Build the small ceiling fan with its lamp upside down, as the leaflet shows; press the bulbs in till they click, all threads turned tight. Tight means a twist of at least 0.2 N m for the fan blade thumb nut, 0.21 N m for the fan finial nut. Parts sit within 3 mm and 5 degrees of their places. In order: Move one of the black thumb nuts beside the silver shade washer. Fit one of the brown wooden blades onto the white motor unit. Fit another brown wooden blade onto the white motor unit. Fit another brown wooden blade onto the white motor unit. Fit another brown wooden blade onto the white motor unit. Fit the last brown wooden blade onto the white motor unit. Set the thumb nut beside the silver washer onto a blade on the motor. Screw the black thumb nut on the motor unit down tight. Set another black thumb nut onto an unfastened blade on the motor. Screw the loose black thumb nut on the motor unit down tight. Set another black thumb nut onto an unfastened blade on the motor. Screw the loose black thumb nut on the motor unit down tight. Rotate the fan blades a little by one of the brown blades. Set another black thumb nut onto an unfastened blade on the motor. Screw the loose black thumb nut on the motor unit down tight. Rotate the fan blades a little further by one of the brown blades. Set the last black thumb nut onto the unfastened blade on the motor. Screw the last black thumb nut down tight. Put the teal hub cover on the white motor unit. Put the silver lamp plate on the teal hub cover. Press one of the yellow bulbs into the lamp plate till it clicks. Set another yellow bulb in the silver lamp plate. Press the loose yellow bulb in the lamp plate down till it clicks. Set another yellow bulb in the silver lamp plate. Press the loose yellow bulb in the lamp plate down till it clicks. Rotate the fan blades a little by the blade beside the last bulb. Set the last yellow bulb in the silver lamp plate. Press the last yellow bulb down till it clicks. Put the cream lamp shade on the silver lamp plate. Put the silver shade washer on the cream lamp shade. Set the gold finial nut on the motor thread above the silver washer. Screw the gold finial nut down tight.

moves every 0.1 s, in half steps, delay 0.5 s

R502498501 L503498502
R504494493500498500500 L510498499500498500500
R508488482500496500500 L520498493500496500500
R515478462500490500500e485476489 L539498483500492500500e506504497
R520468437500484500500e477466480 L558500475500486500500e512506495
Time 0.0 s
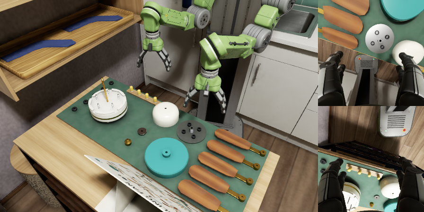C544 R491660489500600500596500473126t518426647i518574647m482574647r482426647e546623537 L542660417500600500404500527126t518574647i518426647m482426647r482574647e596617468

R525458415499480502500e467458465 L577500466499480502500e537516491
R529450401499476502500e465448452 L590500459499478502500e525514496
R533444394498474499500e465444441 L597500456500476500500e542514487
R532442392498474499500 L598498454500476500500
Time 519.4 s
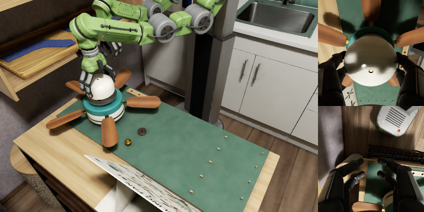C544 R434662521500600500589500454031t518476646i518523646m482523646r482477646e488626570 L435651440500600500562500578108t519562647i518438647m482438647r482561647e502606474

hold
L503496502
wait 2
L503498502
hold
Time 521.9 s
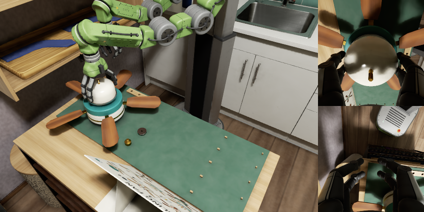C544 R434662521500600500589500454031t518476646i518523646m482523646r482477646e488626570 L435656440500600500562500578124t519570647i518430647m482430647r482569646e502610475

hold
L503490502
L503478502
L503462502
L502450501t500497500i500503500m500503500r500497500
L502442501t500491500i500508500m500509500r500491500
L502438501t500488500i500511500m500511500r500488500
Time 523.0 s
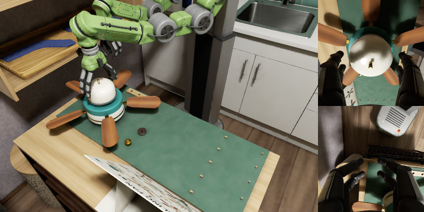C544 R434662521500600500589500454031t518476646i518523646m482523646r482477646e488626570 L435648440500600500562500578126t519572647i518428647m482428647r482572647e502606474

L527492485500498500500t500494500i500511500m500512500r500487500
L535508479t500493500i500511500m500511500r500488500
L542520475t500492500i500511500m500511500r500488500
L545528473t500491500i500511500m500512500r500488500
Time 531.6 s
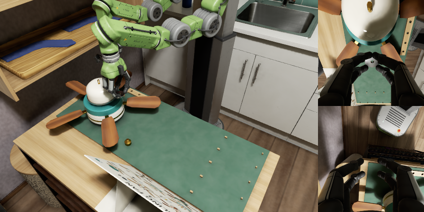C544 R435662521500600500589500454031t518476646i518523646m482523646r482477646e488626570 L455646426500600499561500580000t518509644i518496645m482486646r482520647e514608470

L502498501
Lt500498499i500508496m500509496r500486495
Lt500497498i500510495m500510496r500484494e501480498
Re497502498 Lt500496498i500511494m500512495r500483494e502482501
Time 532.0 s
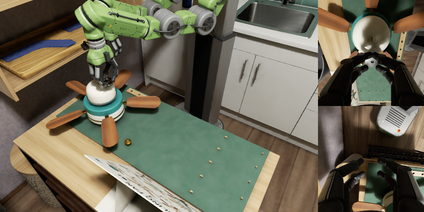C544 R434663521500600500589500454031t518476646i518523646m482523646r482477646e488626570 L444638433501600499562500579000t519509644i518496645m482486646r482520647e507600471

hold
Lt500499500i500507497m500507497r500488496
hold
hold
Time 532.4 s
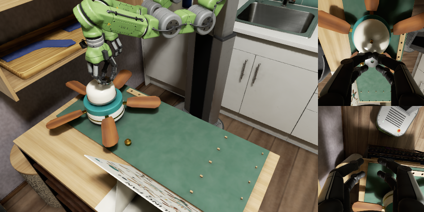C544 R435662521500600500589500454031t518476646i518523646m482523646r482477646e488626570 L444637433500600499562500579000t519509645i518496645m482486646r482520647e506600471

Lt500498499i500508496m500509497r500486495
Lt500497498i500510495m500510496r500484494
L499498506t500496498i500511494m500512495r500483494
L483498518t500496498
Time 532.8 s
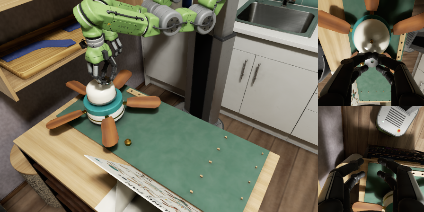C544 R434663521500600500589500454031t518476646i518523646m482523646r482477646e488627570 L444637433500600499562500579000t519509644i518496645m482486646r482520647e507598472

L468498528502500501500t500498499i500509495m500509496r500485494
L462498531t500499500i500506497m500507497r500487496
L465500529
L480504519i500507496m500508497r500487495
L492508509t500497499i500509496m500509497r500485495
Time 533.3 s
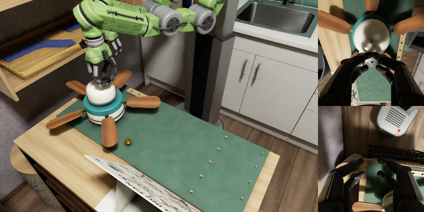C544 R434662521500600500589500454031t518476646i518523646m482523646r482477646e488626570 L443637433500600499562500579000t519509644i518496645m482486646r482520647e507598472

L501510503t500496498i500510495m500511496r500484494
L503508502t500496498i500511494m500512495r500483493
hold
L503504502
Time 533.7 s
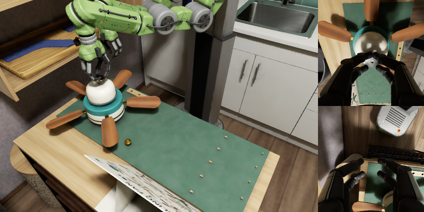C544 R434663521500600500589500454031t518476646i518523646m482523646r482477646e488626570 L435637439500600500562500579000t519509644i518496645m482486646r482520647e501597473

Lr500483494
hold
L503502502
L503496502
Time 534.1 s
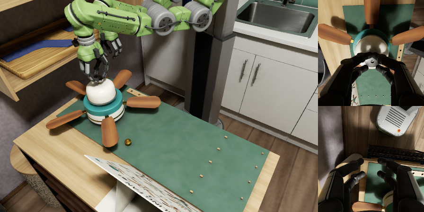C544 R434662521500600500589500454031t518476646i518523646m482523646r482477646e488626570 L434639440500600500562500578000t519509644i518496645m482486646r482520647e500598474

L502492504
Lt500498499i500509496m500509496r500485495
L502498504t500499500i500506497m500507497r500487496
L503504502
L502506501i500507497m500508497
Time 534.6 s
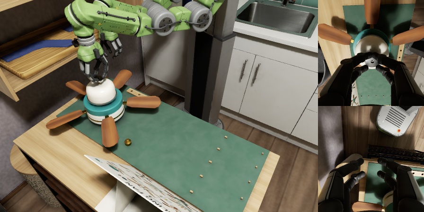C544 R434663521500600500589500454031t518476646i518523646m482523646r482477646e488626570 L434639440500600500562500578000t519509644i518496645m482486646r482520647e500598474

Lt500497499i500509496m500509497r500485495
Lt500496498i500510495m500511496r500483494
Lm500511495r500483493
Lt500496498
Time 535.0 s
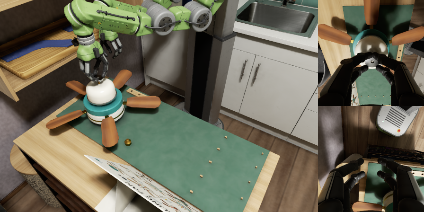C544 R434662521500600500589500454031t518476646i518523646m482523646r482477646e488626570 L434639441500600500562500579000t519509644i518496645m482486646r482520647e500598474

hold
L504498500i500510495
L504494500
L505494499t500498499i500508496m500509497r500485495
L507498500t500499500i500506497m500507498r500487496
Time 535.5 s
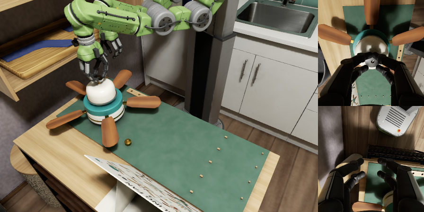C544 R435662521500600500589500454031t518476646i518523646m482523646r482477646e488626570 L434639441500600500562500579000t519509644i518497645m482487645r482521647e500598474

L507504500
L504506500i500507497m500508497r500486495
Lt500497499i500509496m500509496r500485495
Lt500496498i500510495m500511495r500483494
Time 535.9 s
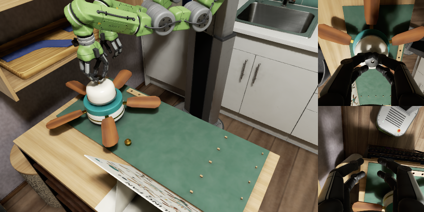C544 R434663521500600500589500454031t518476646i518523646m482523646r482477646e488626570 L434639440500600500562500579000t519509644i518497645m482487645r482521647e500598474

Lt500495498i500511495
hold
L503502502
L503496502
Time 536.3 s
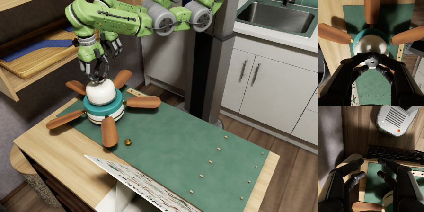C544 R435662521500600500589500454031t518476646i518523646m482523646r482477646e488626570 L434639440500600500562500579000t519510645i518496645m482486646r482521647e501598474

L502492501
L500494500t500498499i500508496m500509497r500485495
L499500502t500499500i500506497m500507498r500487496
L501504503
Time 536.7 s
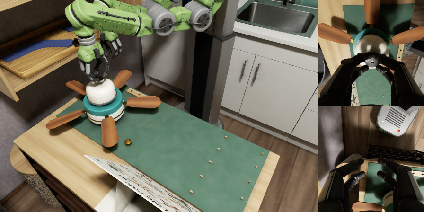C544 R434662521500600500589500454031t518476646i518523646m482523646r482477646e488626570 L434639440500600500562500579000t519509644i518497645m482487645r482521647e501598474

L502504501t500498499i500508496m500508497r500486495
L503504502t500496498i500509495m500510496r500484494
Lt500498499i500506497m500507497r500487496
Li500507496m500508496r500487495
